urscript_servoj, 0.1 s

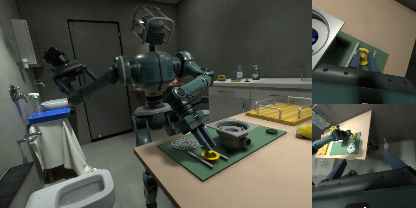R joints -25 61 67 118 -70 90 -4, 341 -415 304, 59 51 -62, 42 -86 -30, 110. L joints 74 -7 -89 53 -144 82 91, 620 -27 61, 57 27 -78, 41 -91 -1, 22. Torso joints 411. Base. Camera 1016 -328 322, -93 30 -20, 32 94 -10
servoj([-0.4388, 1.0697, 1.1634, 2.0666, -1.2276, 1.5706, -0.0660]) # right
rq_move(0) # right
servoj([1.2853, -0.1290, -1.5479, 0.9293, -2.5158, 1.4397, 1.5818]) # left
rq_move(205) # left
set_torso([0.411])
set_base([0.000, 0.000, 0.0000])

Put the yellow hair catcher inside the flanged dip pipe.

servoj([-0.4393, 1.0679, 1.1624, 2.0670, -1.2286, 1.5698, -0.0677]) # right
servoj([1.2631, -0.1400, -1.5622, 0.8982, -2.5266, 1.4110, 1.5881]) # left
set_torso([0.412])
set_base([0.000, 0.000, -0.0001])
